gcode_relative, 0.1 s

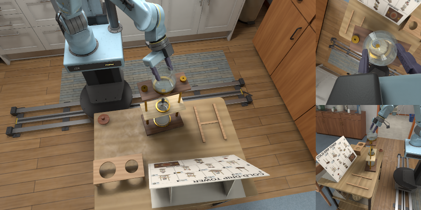R 506 397 1133, 40 31 -86, 62 -79 0, 55. Base. Camera 1002 275 1742, -49 8 -87, 15 99 0

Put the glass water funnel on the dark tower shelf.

G91 G1 X0.0 Y0.0 Z0.0 A0.0 B0.0 C0.0 S67.8
